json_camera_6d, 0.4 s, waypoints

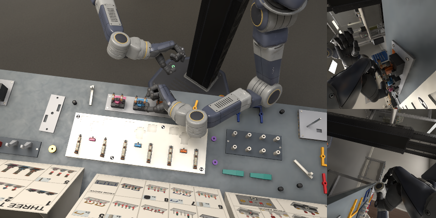R 61 -152 1036, 69 67 27, 62 -74 25, 19, tips 16 23 107, 17 71 108, 6 44 74, -10 40 66, -21 39 60. L -67 -34 1028, -90 8 42, -11 90 -41, 12, tips 17 -28 107, 17 -64 109, 6 -45 63, -10 -43 56, -22 -42 51. Base. Camera 1006, 2 -35 -93
{"right": {"position": [0.061, -0.152, 1.036], "rotation": [-0.369, 0.006, 0.929, 0.624, -0.740, 0.252], "gripper": 0.019, "thumb": [0.016, 0.023, 0.107], "index": [0.017, 0.071, 0.108], "middle": [0.006, 0.044, 0.074], "ring": [-0.010, 0.040, 0.066], "little": [-0.021, 0.039, 0.060]}, "left": {"position": [-0.067, -0.034, 1.028], "rotation": [0.412, 0.420, 0.808, -0.111, 0.904, -0.414], "gripper": 0.012, "thumb": [0.017, -0.028, 0.107], "index": [0.017, -0.064, 0.109], "middle": [0.006, -0.045, 0.063], "ring": [-0.010, -0.043, 0.056], "little": [-0.022, -0.042, 0.051]}, "base": [0.000, 0.000, 0.000]}

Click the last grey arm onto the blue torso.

{"right": {"position": [0.061, -0.152, 1.036], "rotation": [-0.370, 0.005, 0.929, 0.624, -0.740, 0.253], "gripper": 0.019, "thumb": [0.016, 0.024, 0.107], "index": [0.017, 0.071, 0.108], "middle": [0.006, 0.044, 0.073], "ring": [-0.010, 0.041, 0.065], "little": [-0.021, 0.039, 0.060]}, "left": {"position": [-0.069, -0.034, 1.032], "rotation": [0.419, 0.407, 0.812, -0.103, 0.910, -0.403], "gripper": 0.000, "thumb": [0.017, -0.035, 0.103], "index": [0.019, -0.054, 0.104], "middle": [0.006, -0.045, 0.063], "ring": [-0.010, -0.043, 0.056], "little": [-0.022, -0.042, 0.051]}, "base": [0.000, 0.000, 0.000]}
